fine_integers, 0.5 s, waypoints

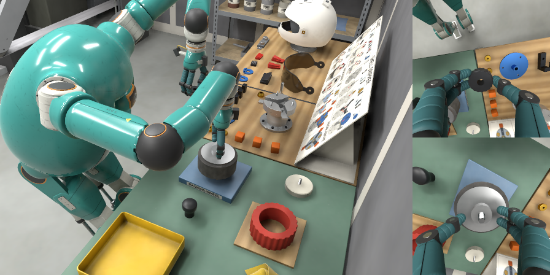R 466 -98 129, -1 0 -100, -17 98 1, 55, tips 0 -37 145, 12 36 146, -12 36 146. L 352 117 177, 0 1 -100, 45 89 1, 34, tips 0 26 145, 12 -25 146, -12 -25 146. Base. Camera 529 -891 800, -10 77 -63, 99 16 4
46556,-9803,12866,2720,-31246,-84,5532,0,-3686,14533,1151,3556,14636,-1152,3556,14636,35191,11663,17693,-7220,-30540,-192,3413,0,2631,14528,1151,-2482,14643,-1151,-2502,14626,0,0,0

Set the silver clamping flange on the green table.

46460,-9816,11847,2647,-31329,-113,4534,0,-3236,14533,1152,3106,14636,-1152,3108,14636,35184,11603,17721,-7221,-30544,-189,1966,0,314,13638,1151,-656,14049,-1151,-673,14042,-19,4,-1
